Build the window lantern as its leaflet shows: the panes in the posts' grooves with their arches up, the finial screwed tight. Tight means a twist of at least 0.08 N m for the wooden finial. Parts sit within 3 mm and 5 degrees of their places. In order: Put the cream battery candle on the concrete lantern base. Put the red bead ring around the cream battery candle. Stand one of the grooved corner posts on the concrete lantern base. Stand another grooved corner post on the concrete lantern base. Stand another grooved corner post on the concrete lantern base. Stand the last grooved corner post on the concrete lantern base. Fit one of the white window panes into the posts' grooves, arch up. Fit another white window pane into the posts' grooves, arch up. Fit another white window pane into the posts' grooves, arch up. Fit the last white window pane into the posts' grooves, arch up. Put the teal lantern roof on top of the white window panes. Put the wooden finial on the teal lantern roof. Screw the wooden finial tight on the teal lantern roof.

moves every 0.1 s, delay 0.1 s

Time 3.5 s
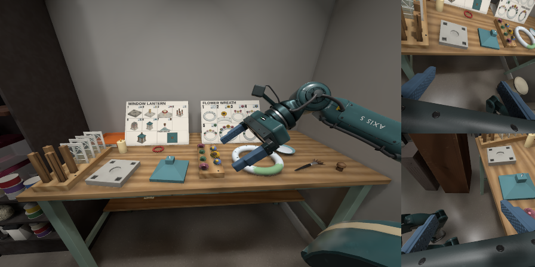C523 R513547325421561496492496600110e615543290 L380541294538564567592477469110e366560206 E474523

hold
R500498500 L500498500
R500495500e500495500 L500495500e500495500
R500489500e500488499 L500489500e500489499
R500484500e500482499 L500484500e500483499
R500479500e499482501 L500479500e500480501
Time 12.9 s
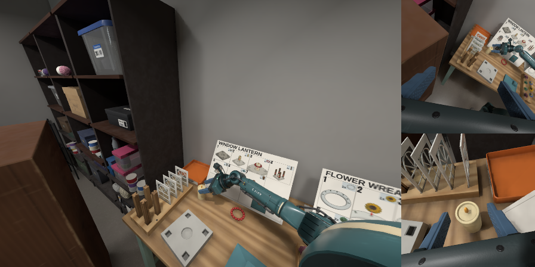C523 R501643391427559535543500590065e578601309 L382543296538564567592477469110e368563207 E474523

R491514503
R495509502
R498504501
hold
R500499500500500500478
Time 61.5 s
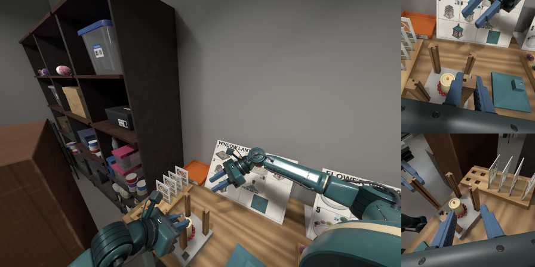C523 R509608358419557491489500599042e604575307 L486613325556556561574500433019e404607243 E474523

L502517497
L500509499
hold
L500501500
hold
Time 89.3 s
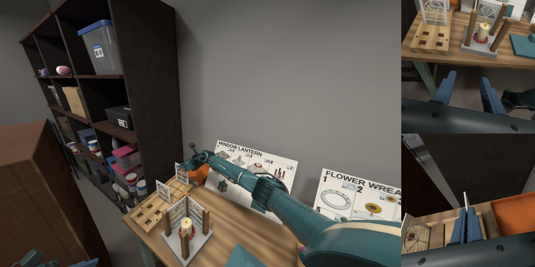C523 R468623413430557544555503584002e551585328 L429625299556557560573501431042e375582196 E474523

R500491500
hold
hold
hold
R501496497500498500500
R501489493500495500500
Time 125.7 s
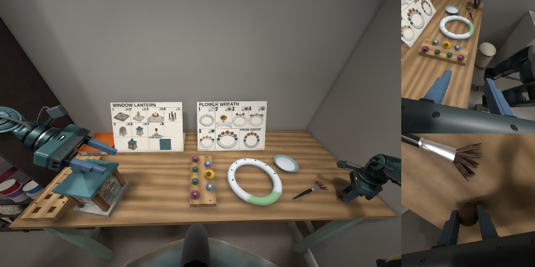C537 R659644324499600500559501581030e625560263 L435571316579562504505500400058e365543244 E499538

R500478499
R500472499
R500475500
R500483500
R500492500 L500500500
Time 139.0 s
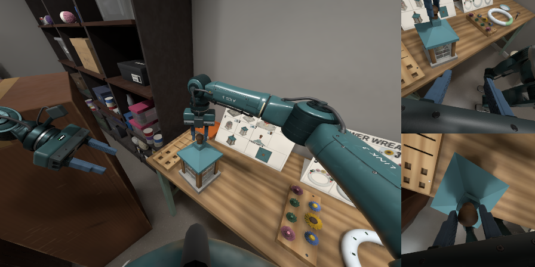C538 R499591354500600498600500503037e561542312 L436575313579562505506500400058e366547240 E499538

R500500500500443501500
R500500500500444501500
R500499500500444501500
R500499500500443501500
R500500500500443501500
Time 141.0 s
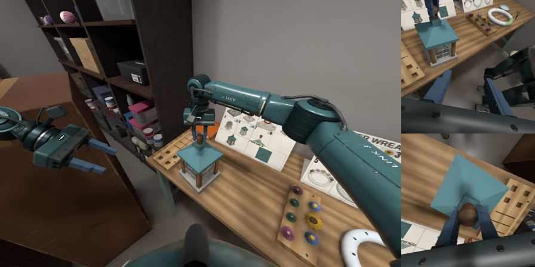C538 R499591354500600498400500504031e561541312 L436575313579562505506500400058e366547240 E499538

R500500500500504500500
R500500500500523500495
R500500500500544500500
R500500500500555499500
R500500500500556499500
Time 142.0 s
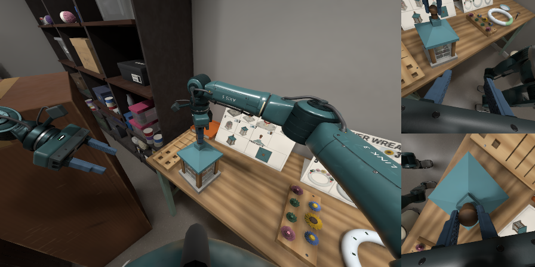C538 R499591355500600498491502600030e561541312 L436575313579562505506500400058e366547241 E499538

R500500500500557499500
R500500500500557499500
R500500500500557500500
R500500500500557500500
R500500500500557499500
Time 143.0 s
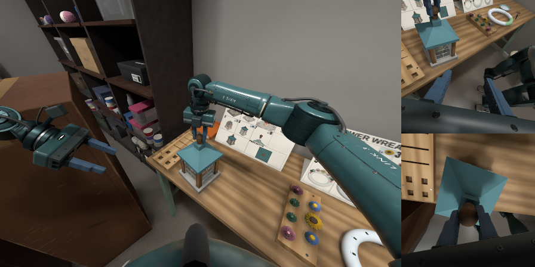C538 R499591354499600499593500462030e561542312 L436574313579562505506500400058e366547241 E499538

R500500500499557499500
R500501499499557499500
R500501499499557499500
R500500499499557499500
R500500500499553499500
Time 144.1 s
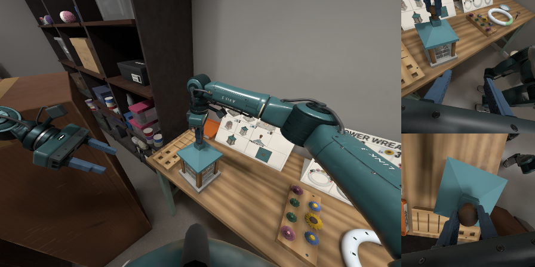C538 R499591354500600499475499403030e561543312 L436574313579562505506500400058e366547241 E499538

R500500500500500500507
hold
hold
R500500500500496500500
R500500500500477501500
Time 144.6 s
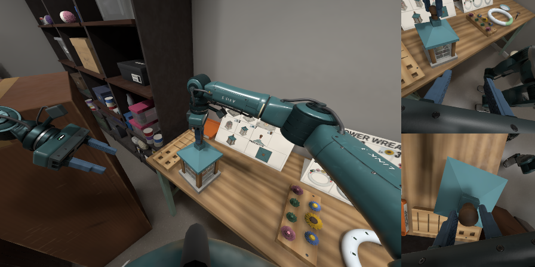C538 R499591354500600499475499403037e561543312 L436574313579562505506500400058e366547241 E499538

R500500500500456501500
R500500500500446501500
R500500500500444500500
R500500500500443500500
R500500500500443501500
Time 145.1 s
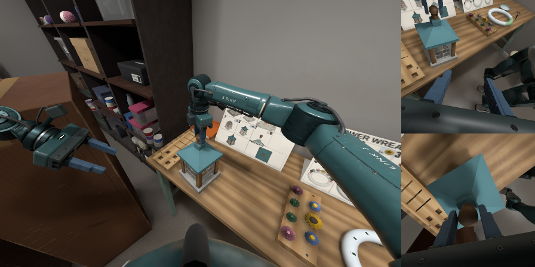C538 R499591354500600498545499411037e561542312 L436574313579562505506500400058e366547241 E499538

R500500500500443501500
R500500500500443501500
R499500500500443500500
R500500500500443501500
R500500500500443501500
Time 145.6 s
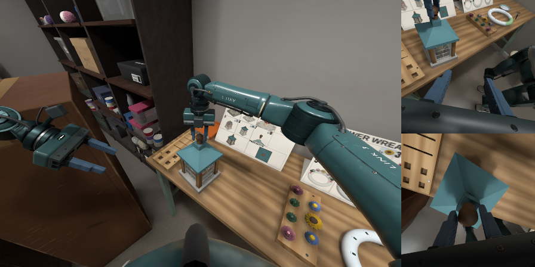C538 R499591354500600498600500493037e561542312 L436574313579562505506500400058e366547241 E499538

R500500500500443501500
R500500500500443501500
R500500500500443501500
R500500500500444501500
R500500500500444501500
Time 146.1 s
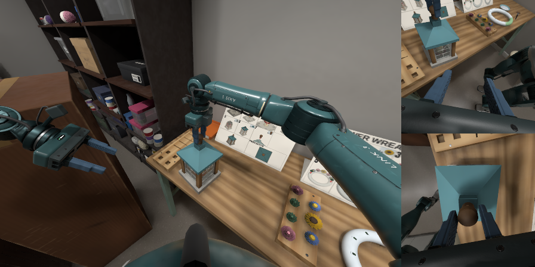C538 R499591354500600498549502587037e561541312 L436574313579562505506500400058e366547241 E499538

R500500500500443501500
R500500500501443501500
R500500500501443501500
R501500500500443500500
R500500500500443500500
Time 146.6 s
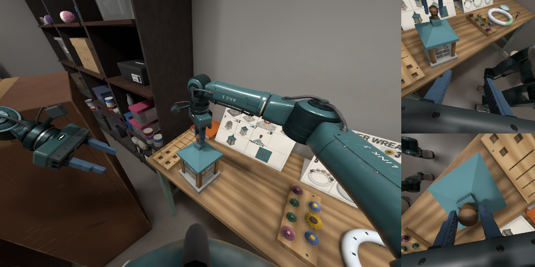C538 R499591354500600498451501587037e561541312 L436574313579562505506500400058e366547241 E499538

R500500500500443501500
R500500500500443501500
R500500500500447500500
R500500500500466500500
hold
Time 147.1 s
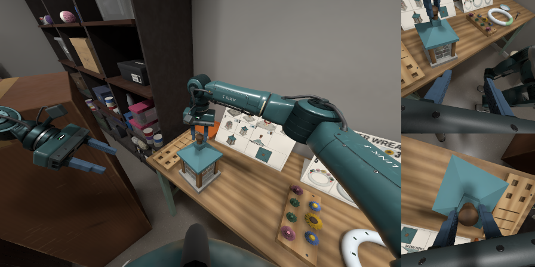C538 R499591354500600498400500509037e561541312 L436574313579562505506500400058e366547241 E499538

hold
R500500500500500500490
hold
hold
hold
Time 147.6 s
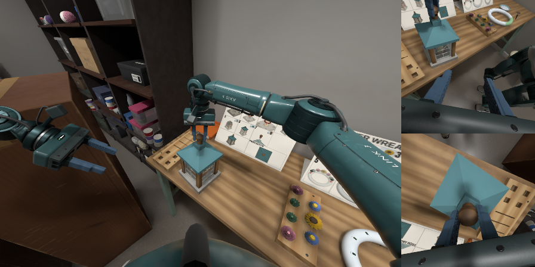C538 R499591354500600498400500504031e561541312 L436574313579562505506500400058e366547241 E499538

R500500500500504500495
R500500500500523500500
R500500500500544499500
R500500500500554499500
R500500500500556499500
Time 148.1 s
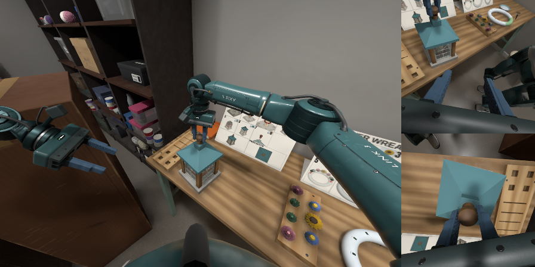C538 R499591354500600498410501544030e561541312 L436574313579562505506500400058e366547241 E499538

R500500500500557499500
R500500500500557499500
R500500499499557499500
R500500499499557499500
R500500500499557499500e500504501
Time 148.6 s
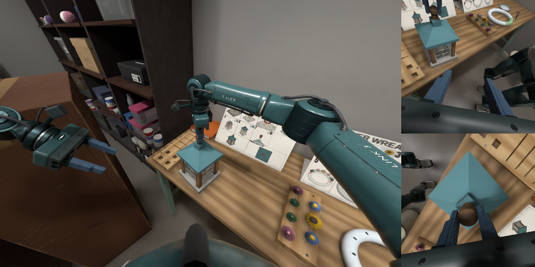C538 R499591354500600498491502600030e561541312 L436574313579562505506500400058e366547241 E499538

R500500500500557499500
R500500500500557500500
R500500500500557500500
R501500500500557499500
R500500500500556499500
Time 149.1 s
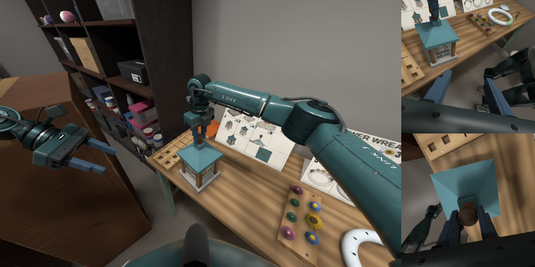C538 R499591354500600498580501559030e561542312 L436574313579562505506500400058e366547241 E499538

R500500500500556499500
R500500500500557499500
R501500500500557499500
R500500500500557499500
R500500500500557499500
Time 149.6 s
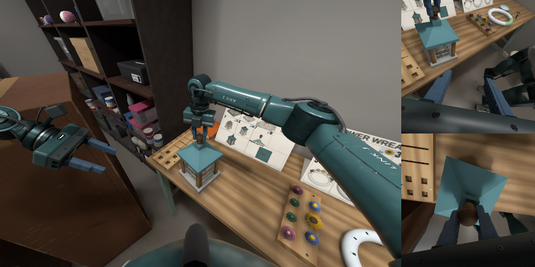C538 R499591354499600498593500463030e561542312 L436574313579562505506500400058e366547241 E499538

R500500500499557499500
R501500500499557499500
R500500499499557499500
R500501499499557499500
R500500500499553499500
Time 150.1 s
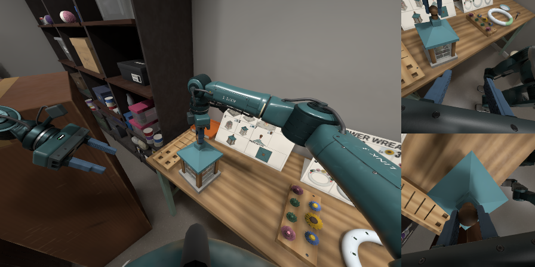C538 R499591354499600499516499401030e561543312 L436574313579562505506500400058e366547241 E499538

R500500500499534499500
hold
hold
hold
R500500500500500500514
R500500500500500500507
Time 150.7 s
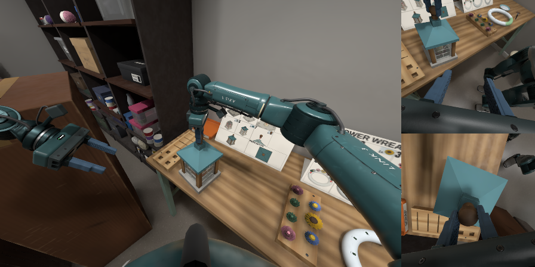C538 R499591354500600499476499403030e561543312 L436574313579562505506500400058e366547241 E499538

hold
hold
R500500500500488500500
R500500500500466501500
R500500500500449501500
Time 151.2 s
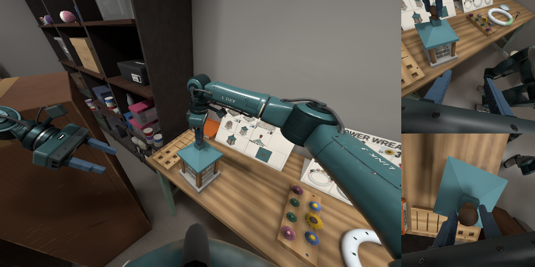C538 R499591354500600499482499402037e561543312 L436574313579562505506500400058e366547241 E499538

R500500500500444501500
R500500500500443500500
R500500500500443500500
R500500500500443500500
R500500500500443501500
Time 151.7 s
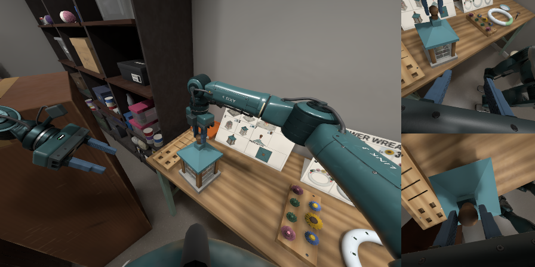C538 R499591354500600498571499429037e561542312 L436574313579562505506500400058e366547241 E499538

R500500500500443501500
R500500500500443501500
R500500500500443501500
R500500500500443501500
R500500500500443501500
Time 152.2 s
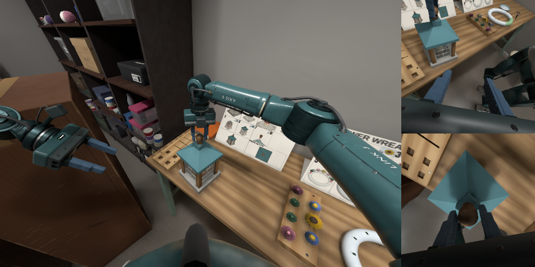C538 R499591354500600498597501524037e561542312 L436574313579562505506500400058e366547241 E499538

R500500500500443501500
R500500500500443501500
R500500500501443500500
R500500500501443500500
R500500500500443501500
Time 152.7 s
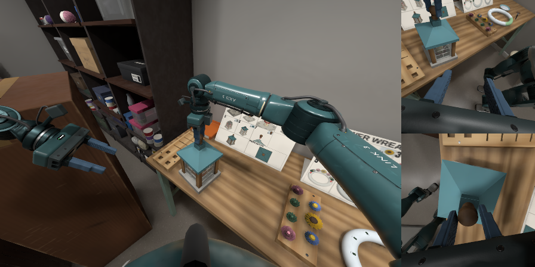C538 R499591354500600498529502596037e561541312 L436574313579562505506500400058e366547241 E499538

R500500500499443501500
R500500500500443501500
R500500500500443500500
R500500500500443500500
R500500500500443501500
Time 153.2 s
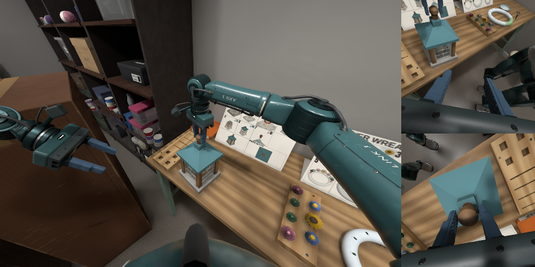C538 R499591354500600498433501575037e561541312 L436574313579562505506500400058e366547241 E499538

R500500500500443501500
R500500500500443501500
R500500500500442500500
R500500500500455500500
R500500500500477500500
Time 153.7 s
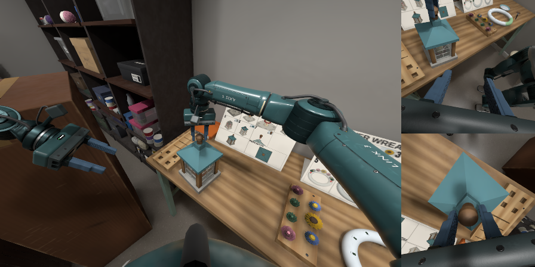C538 R499591354500600498402500481037e561541312 L436574313579562505506500400058e366547241 E499538

hold
hold
R500500500500500500490
hold
hold
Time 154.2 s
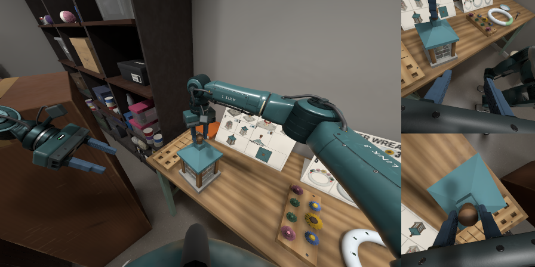C538 R499591354500600498408500461033e561540312 L436574313579562505506500400058e366547241 E499538

hold
R500500500500513500500
R500500500500534500495
R500500500500550500500
R500500500500556499500
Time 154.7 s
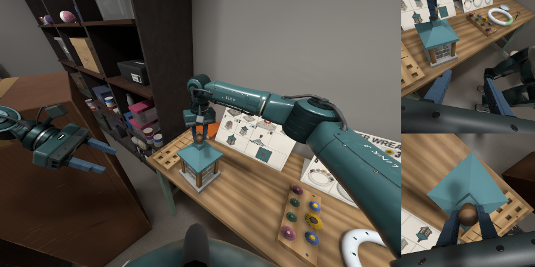C538 R499591354500600498402500482030e561540312 L436574313579562505506500400058e366547241 E499538

R500500500500557499500
R500500500500557499500
R501500500500557499500
R501500500500557499500
R500500500499557499500
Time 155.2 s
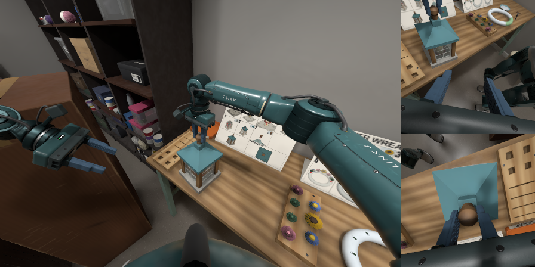C538 R499591354500600498433501574030e561541312 L436574313579562505506500400058e366547241 E499538

R500500500499557499500
R500500499499557499500
R500500499500557499500e500504501
R500500500500557499500
R500500500500557499500
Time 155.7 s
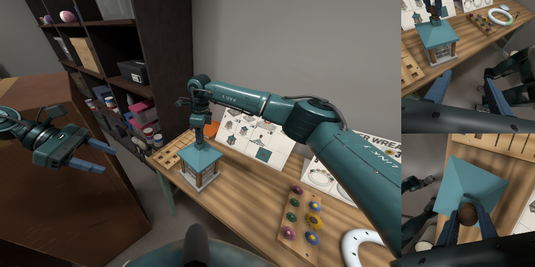C538 R499591354500600498529502596030e561541312 L436574313579562505506500400058e366547241 E499538

R500500500500556500500
R500500500500556500500
R500500500500557499500
R500500500500557499500
R500500500500557499500
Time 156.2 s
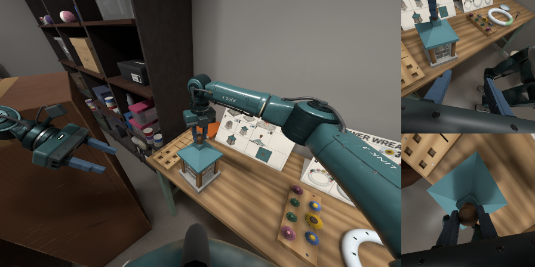C538 R499591354500600498597501525030e561542312 L436574313579562505506500400058e366547241 E499538

R500500500500557499500
R500500500500557499500
R500500500500557499500
R501500500499557499500
R501500499499557499500
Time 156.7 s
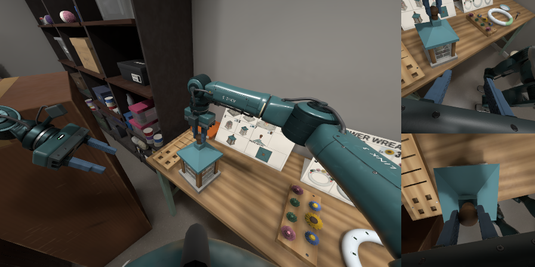C538 R499591355499600499572500430030e561542312 L436574313579562505506500400058e366547241 E499538

R500500499499545499500
R500500500500523499500
R500501500500507500500
hold
hold
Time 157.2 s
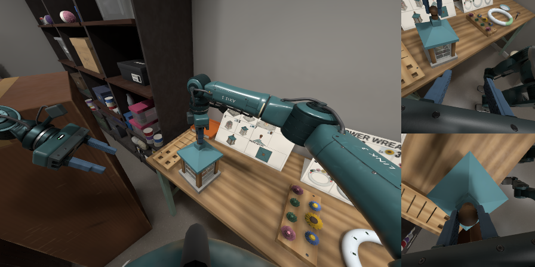C538 R499591354500600498519498402030e561543312 L436574313579562505506500400058e366547241 E499538

R500501500500512500500
R500501500500522500500
R500500500500518500500
hold
hold
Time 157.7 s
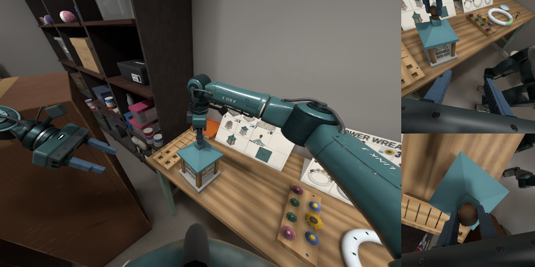C538 R499591354500600499499499400030e561543312 L436574313579562505506500400058e366547241 E499538

hold
R500500500500500500515
R500500500500500500511
hold
hold
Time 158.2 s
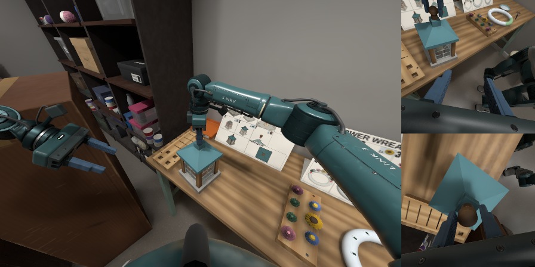C538 R499591354500600499498499400039e561543312 L436574313579562505506500400058e366547241 E499538

R500498500
R500493500500498500500
R500485500500494500510
R500477500500491500500
R501473497500488500509
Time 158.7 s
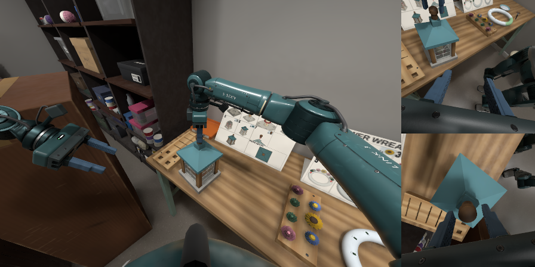C538 R499587354500600499504499400051e561541312 L436574313579562505506500400058e366547241 E499538

R504474492500486500500
R508480483500485499500
R513489474500484499500
R515496468500483500500e531496496
R517499465499482500500e531497495
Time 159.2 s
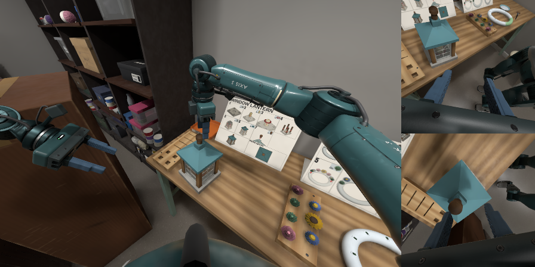C538 R503577346501600499530499405056e566536312 L436574313579561505506500400058e366547241 E499538

R516499466499483500500e528497494
R514499470499485500500e523497494
R511499477500489500500e517494495
R507500484500492500500e511492496
R504500490e507493497
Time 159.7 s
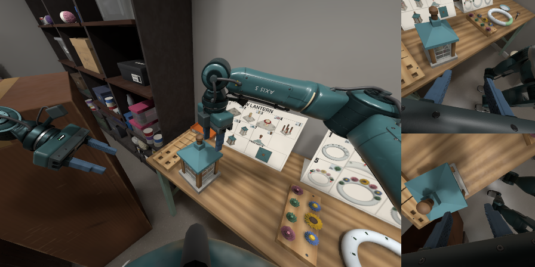C538 R510577332501600499552499415056e580534309 L436575313579562505506500400058e366547241 E499538

hold
hold
hold
hold
hold
